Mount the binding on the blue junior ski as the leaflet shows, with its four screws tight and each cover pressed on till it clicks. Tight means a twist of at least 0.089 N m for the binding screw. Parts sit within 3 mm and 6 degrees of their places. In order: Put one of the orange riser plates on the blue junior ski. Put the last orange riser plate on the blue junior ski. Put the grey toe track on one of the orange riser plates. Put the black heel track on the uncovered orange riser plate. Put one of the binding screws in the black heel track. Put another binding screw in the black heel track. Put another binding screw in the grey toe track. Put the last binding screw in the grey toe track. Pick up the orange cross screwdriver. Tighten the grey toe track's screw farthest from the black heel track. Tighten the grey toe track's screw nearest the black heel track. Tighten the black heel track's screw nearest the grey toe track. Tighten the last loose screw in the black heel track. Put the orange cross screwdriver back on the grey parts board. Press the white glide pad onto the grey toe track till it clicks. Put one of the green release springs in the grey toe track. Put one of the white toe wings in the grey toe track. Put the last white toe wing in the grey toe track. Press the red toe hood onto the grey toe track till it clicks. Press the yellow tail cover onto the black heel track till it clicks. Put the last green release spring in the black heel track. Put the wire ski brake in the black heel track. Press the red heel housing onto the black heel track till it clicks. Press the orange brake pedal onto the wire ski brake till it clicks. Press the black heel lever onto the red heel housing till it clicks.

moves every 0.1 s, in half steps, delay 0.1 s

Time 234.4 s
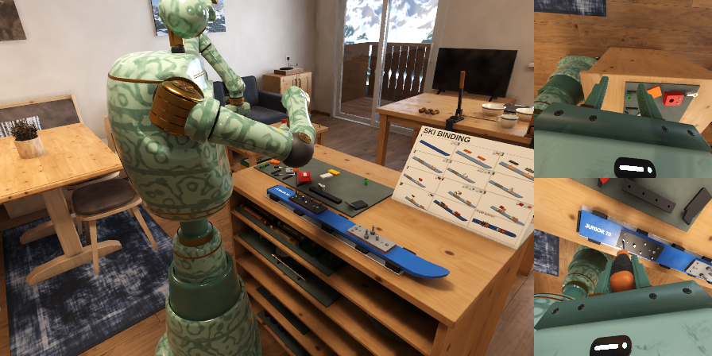C526 R522618517500600500591500458029e516578447 L464622625501600500589500546050e420509619

R500504500500618500500
R500504500500618500500
R500504500500620500500e509482496
R500504500502620501500
R500504500502618501500
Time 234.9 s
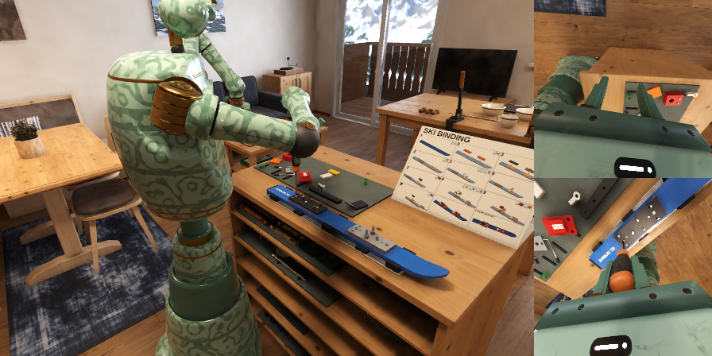C526 R522619517500600500504500400029e520571445 L464622625501600500589500546050e420509619

R500504500502618501500
R500504500502618501500
R498504499502618501500
R498504499502618501500e505478498
R499504502502618501500
